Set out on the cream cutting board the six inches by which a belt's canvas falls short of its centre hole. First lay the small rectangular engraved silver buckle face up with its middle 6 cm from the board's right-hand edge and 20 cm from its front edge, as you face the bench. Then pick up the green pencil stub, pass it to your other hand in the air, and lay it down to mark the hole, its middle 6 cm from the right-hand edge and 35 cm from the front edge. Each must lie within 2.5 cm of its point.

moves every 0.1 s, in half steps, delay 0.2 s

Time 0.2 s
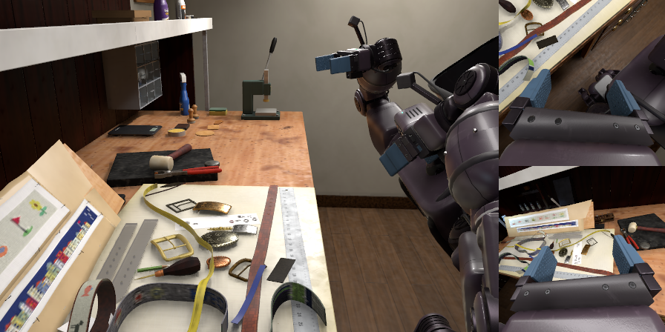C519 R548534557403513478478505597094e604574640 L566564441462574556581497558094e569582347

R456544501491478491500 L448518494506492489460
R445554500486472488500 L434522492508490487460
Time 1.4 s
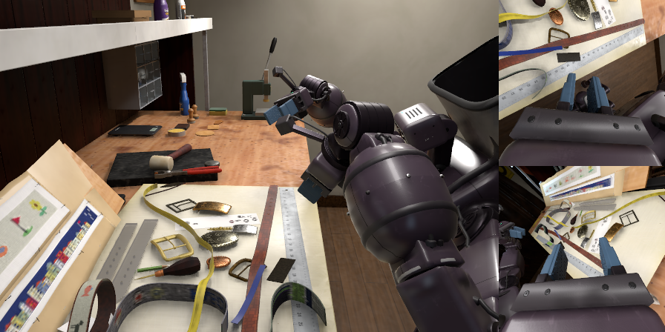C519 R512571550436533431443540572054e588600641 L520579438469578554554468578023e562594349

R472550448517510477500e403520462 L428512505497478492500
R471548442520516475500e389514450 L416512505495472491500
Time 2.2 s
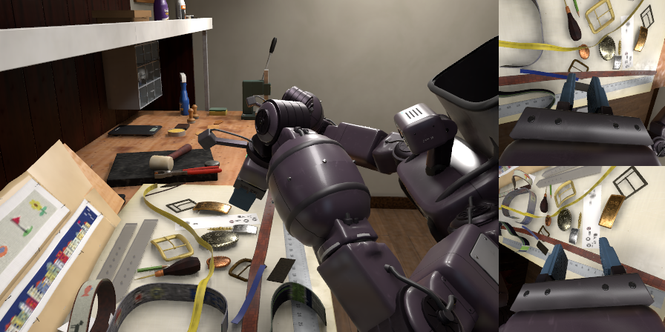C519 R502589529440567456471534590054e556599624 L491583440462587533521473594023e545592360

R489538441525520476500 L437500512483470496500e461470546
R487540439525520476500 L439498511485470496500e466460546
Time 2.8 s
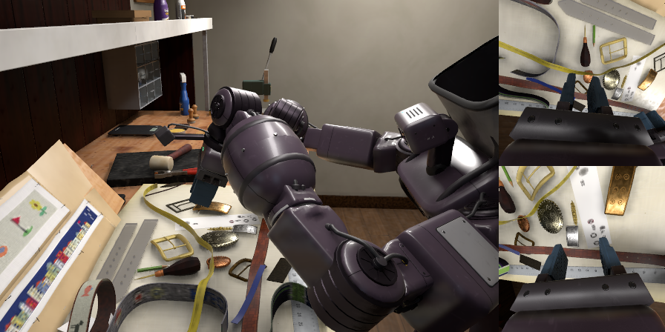C519 R498602510454588488498513599054e532594597 L472584443462592506491489599023e531584375

R487560457514510486500e480476448 L464498505491482497500e486468530
R486556472507506491500 L468500505492484499500e488474528
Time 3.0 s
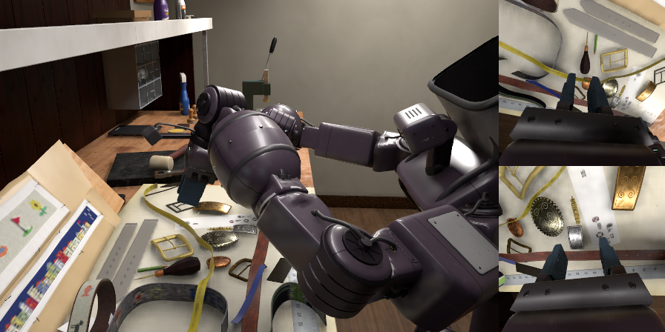C519 R496607504461592497505506600054e528590589 L467584444463593499483494598023e529581380

R487546484501502496500 L477500506494488499500e491482522
R493532491 L483498505496492499500e494482517
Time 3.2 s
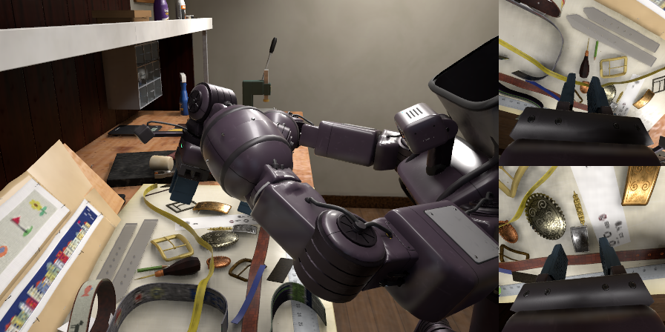C519 R494615500466594503509500600054e525588582 L463585445465593493476498597023e526576384

R497518496
R500508498
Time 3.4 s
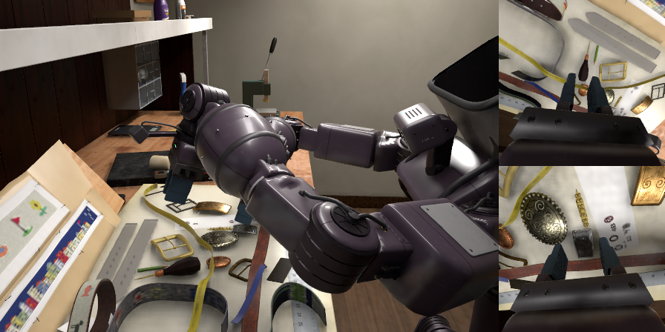C519 R493618499467594503509500600054e525589581 L461584445465593490473500596023e526575386

hold
hold
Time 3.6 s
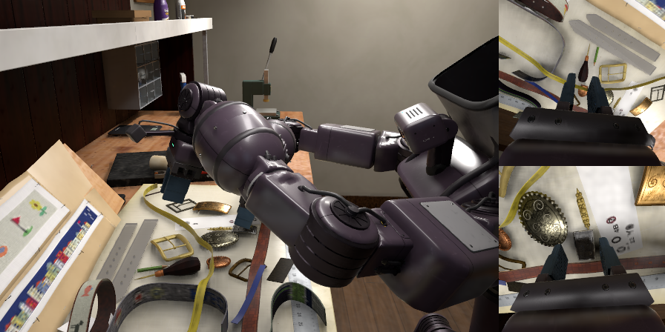C519 R493619499467594503509500600054e525590581 L461584445466593490472500596023e526574386

hold
hold
hold
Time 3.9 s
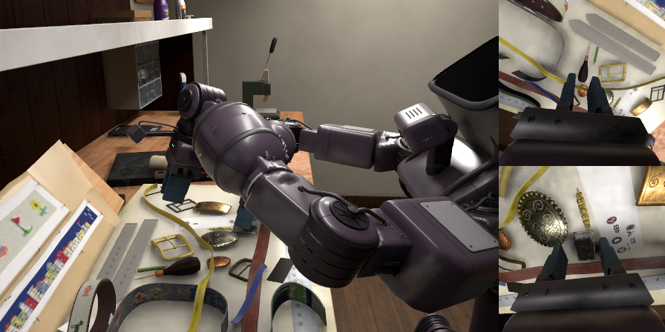C519 R493619499467594503509500600054e525590581 L461584445465593490472500596023e526574386

L498500500e504488499
Le510474497
R500500500 L500498500e515464494
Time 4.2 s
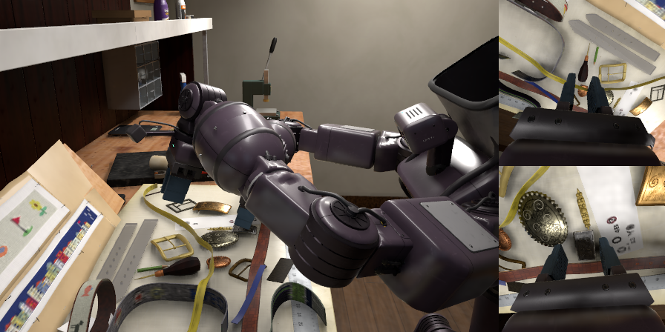C519 R493619499467594503509500600054e525590581 L461584445465593490472500596023e526574386

Le517462493
L500500500e516464496
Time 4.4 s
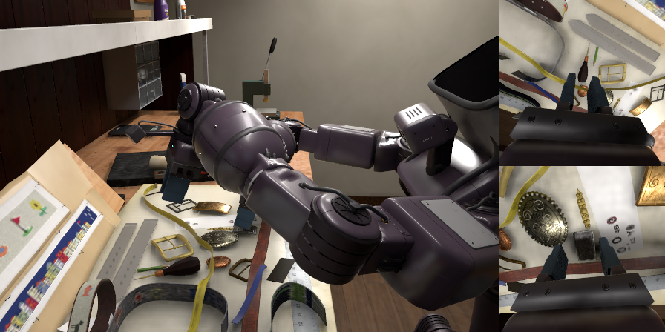C519 R493619499467594503509500600054e525590581 L460584445465593490472500596023e527570386

Le514468498
Le512470500
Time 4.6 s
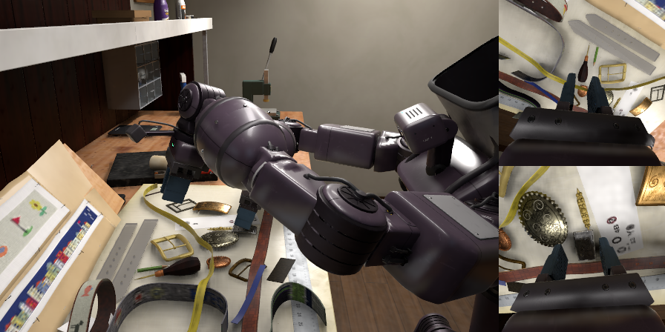C519 R493619499467594503509500600054e525590581 L460584445465593490472500596023e529566385

hold
hold
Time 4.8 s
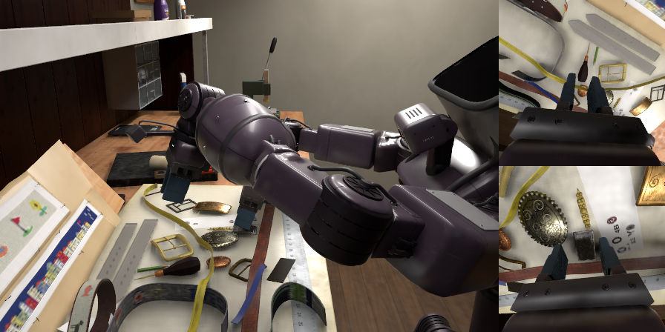C519 R493619499467594503509500600054e525590581 L460584445465593490472500596023e530563385

hold
hold
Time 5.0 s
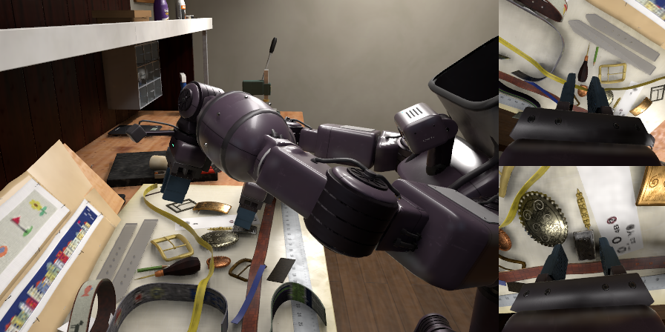C519 R493619499467594503509500600054e525590581 L461584445465593490472500596023e531562385

R500502502500502500500
R501508504500504500500
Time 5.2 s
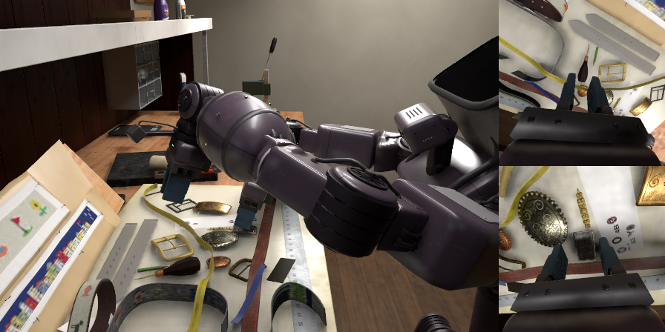C519 R493620499467594503509500600054e525590581 L460584445465593490472500596023e531562385

R501512506
R501512506500502500500
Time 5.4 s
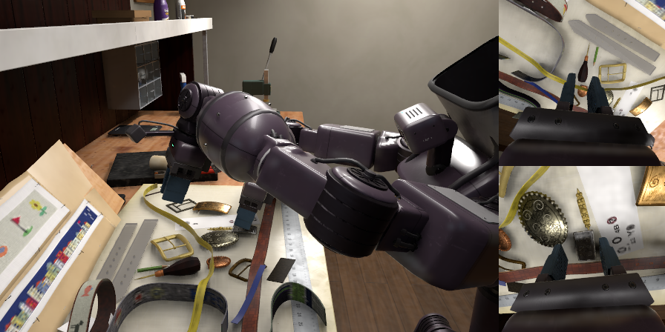C519 R493619499467594503509500600054e525590581 L460584445465593490472500596023e531562385

R503512504
R502512502
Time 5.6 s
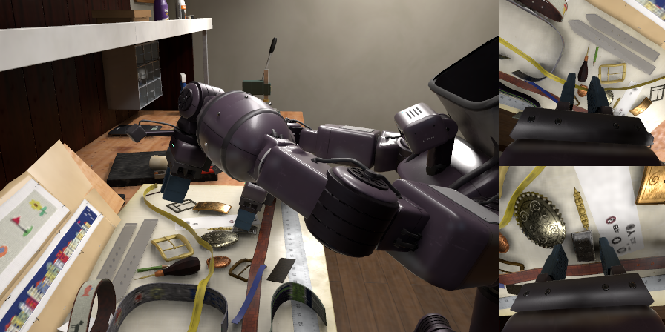C519 R493621499467594503510500599054e525591581 L460584445465593490472500596023e531563385

R500514500
R500514500
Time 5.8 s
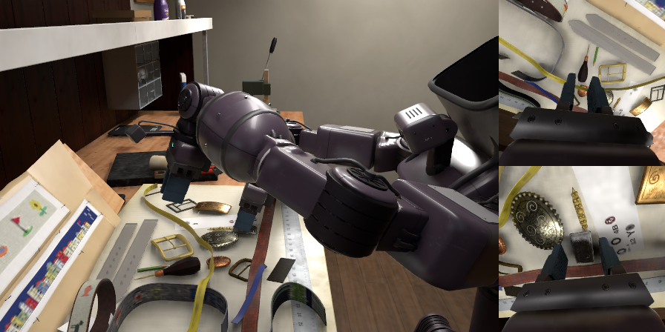C519 R493622500467594503511500599054e525592582 L460584445465593490472500596023e531562385

R500512500
R500510500
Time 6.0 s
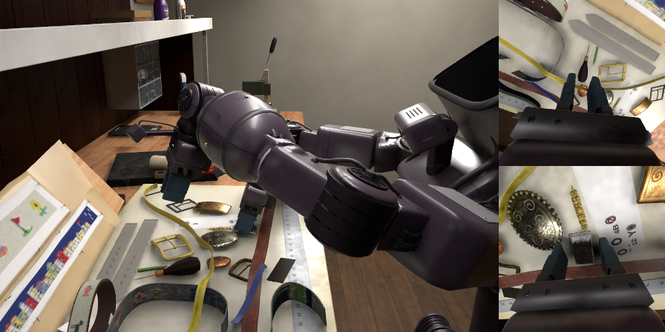C519 R493624500467594503511500599054e525593582 L460584445465593490472500596023e531562385

R500512500
R500514500
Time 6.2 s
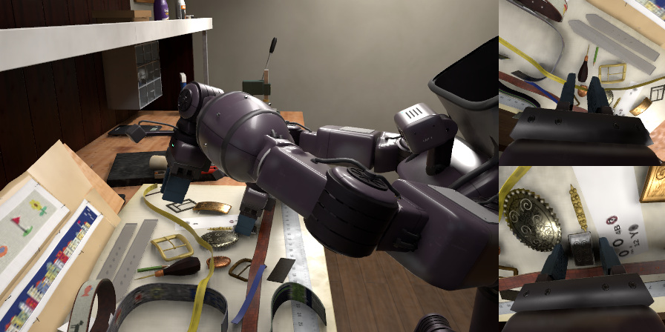C519 R493625500467594503511500599054e525593582 L460584445465593490472500596023e531562385

R500514500
R500500500
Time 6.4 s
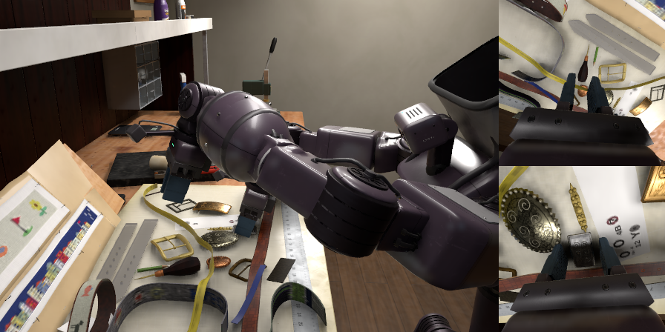C519 R493626500466594503511500599054e525594582 L460584445465593490472500596023e531562385

hold
hold
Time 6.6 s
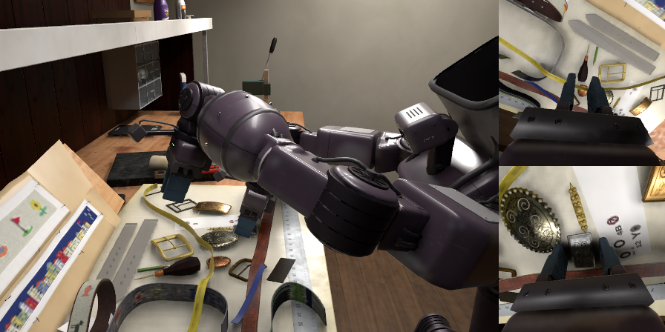C519 R493626500466594503511501599054e525594582 L461584445465593490472500596023e531562385

hold
hold
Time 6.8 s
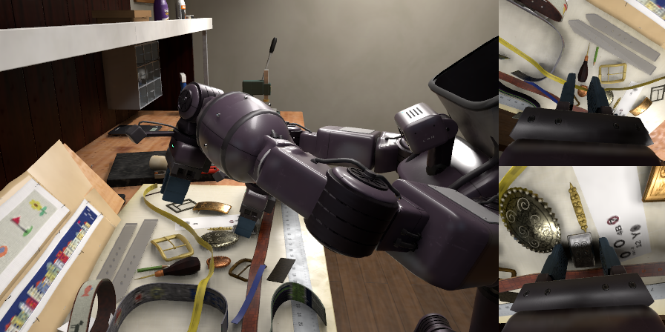C519 R493626500467594503511500599054e525594582 L460585445465593490472500596023e530563385

hold
R500500500500500500460
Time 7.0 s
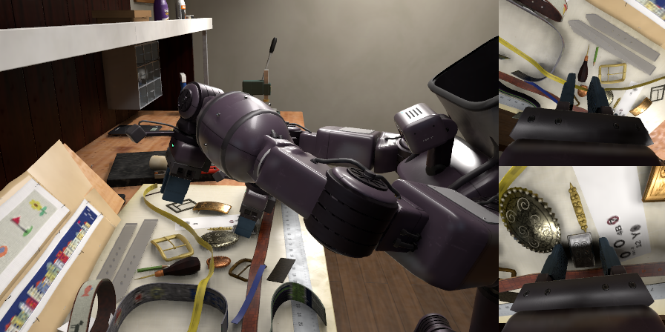C519 R493626500467594503511500599054e525594582 L460584445465593490472500596023e531562385

R500500500500500500460 L500500500
R500500500500500500460
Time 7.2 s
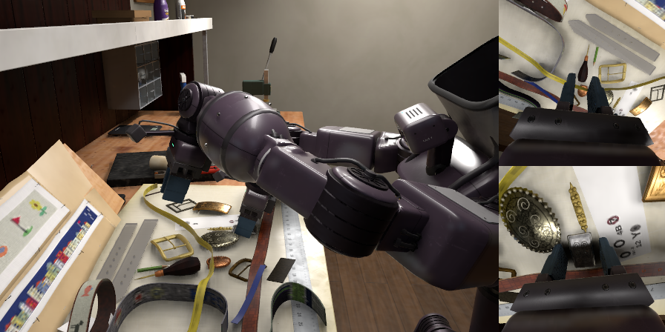C519 R493626500467594503511500599054e525594582 L460584445465593490472500596023e531562385

R500500500500502500460
R500500500500500500490
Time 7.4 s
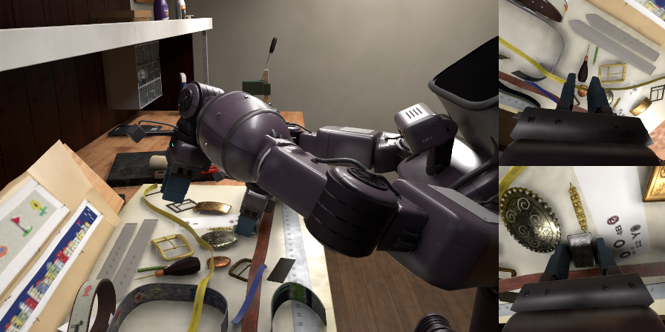C519 R493626500467594503511500599036e525594582 L460584445465593490472500596023e531562385

R500500500500500500490
R500492500500500500490
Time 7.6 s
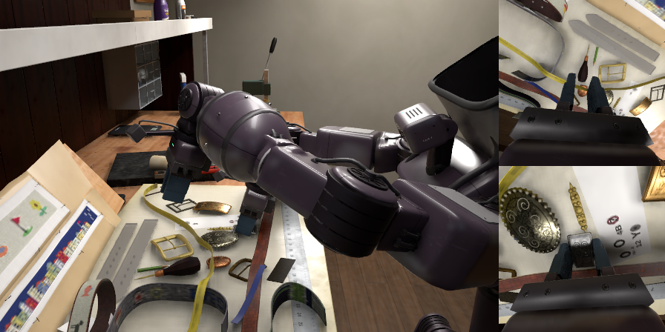C519 R493626500467594504512500599036e525594582 L460584445465593490472500596023e531562385

R500476500
R500456510
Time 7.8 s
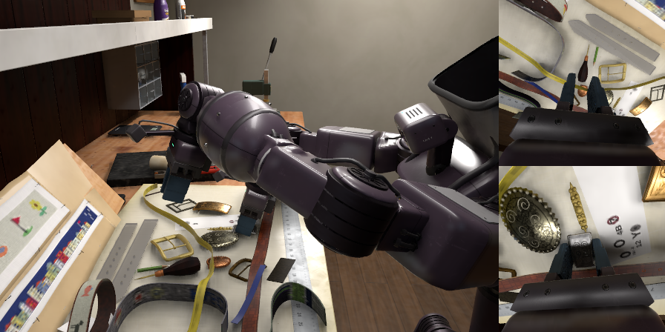C519 R493625500467594504511500599035e525594582 L460584445465593490472500596023e531562385

R501438530
R501440561
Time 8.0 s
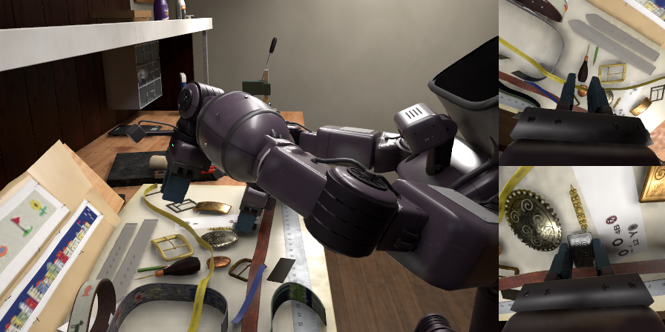C519 R493623500467594504511500599035e525593582 L460584445465593490472500596023e531562385

R502464591
R501488613
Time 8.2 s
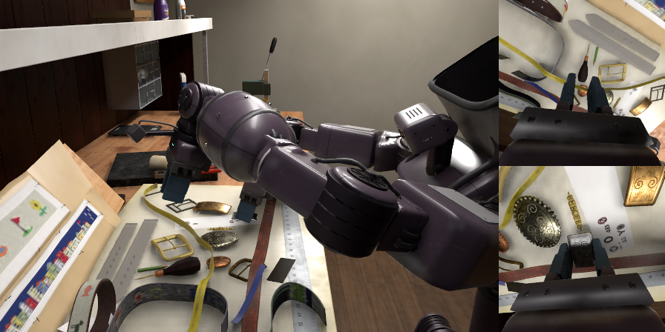C519 R493615505467594503511500599035e527588586 L460584445465593490472500596023e531562385

R502500621
R504498619e568492599
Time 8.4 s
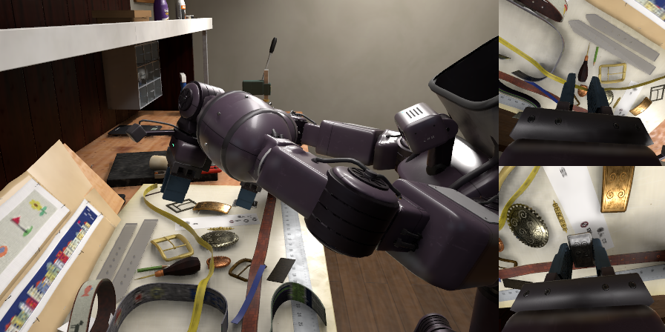C519 R494613513466594503511500599035e529588591 L461584445465593490472500596023e531562385

R505498615
R505498611
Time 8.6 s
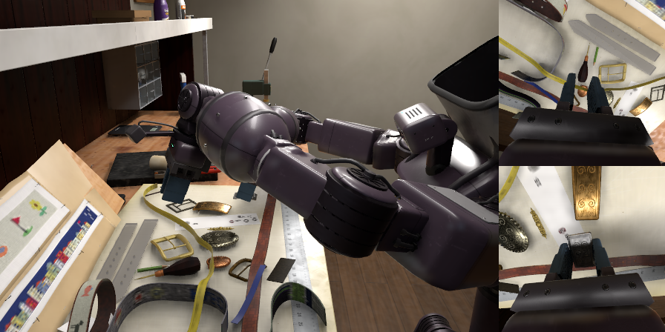C519 R494613529467594503511500599035e539588606 L460584445465593490472500596023e531563385

R502502605
R500506595
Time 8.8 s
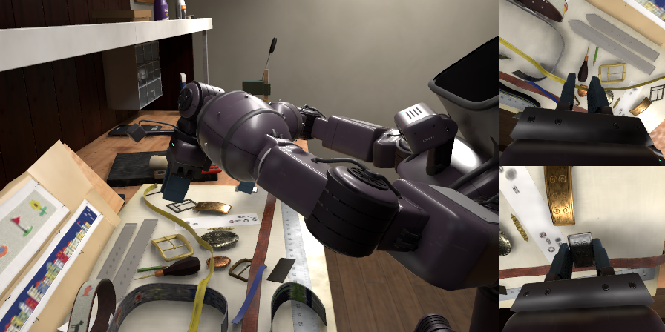C519 R495613540466594503511500599035e546587615 L461584445465593490472500596023e531562385

R503508585
R504520568
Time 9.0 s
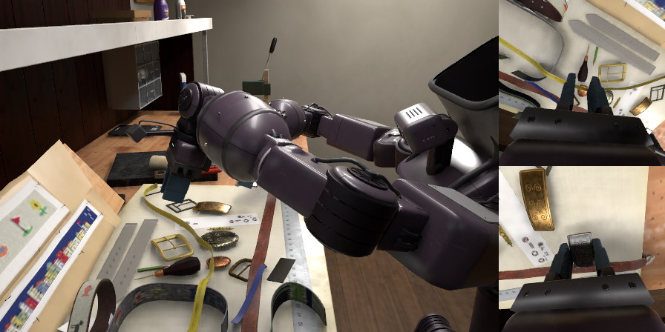C519 R495613550467594503511500599035e553587621 L460584445465593490472500596023e531562385

R502534550
R501544530
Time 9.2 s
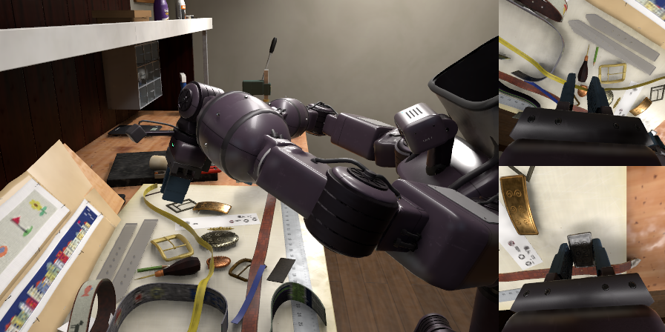C519 R495615557466594503511500599035e559587626 L461584445465593490472500596023e531562385

R500544514e514506510
R501536504
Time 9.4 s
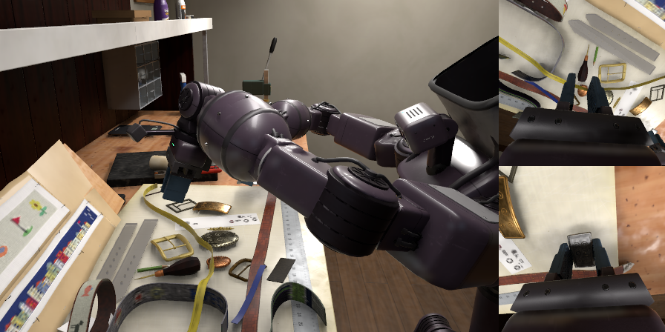C519 R495618560467594504511500599035e560587627 L461584445465593490472500596023e531562385

R500526500
R500518500500500498500
